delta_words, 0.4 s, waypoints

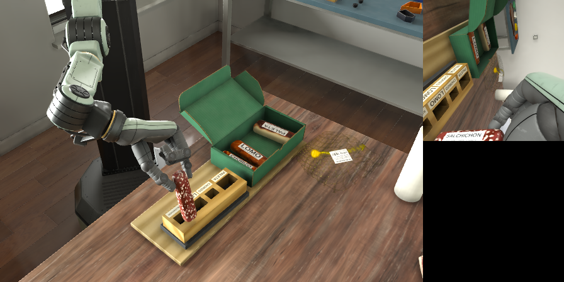R -70 650 613, 52 70 -49, 69 0 72, 15, tips 20 32 149, 20 80 150, 8 53 82, -14 50 73. Base. Camera 843, 0 67 75, 100 0 0

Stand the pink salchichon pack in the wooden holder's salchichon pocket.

R left 3 near 2 tipaway 0 close 15t499505499i501495499m500500500r500500501 B500500500
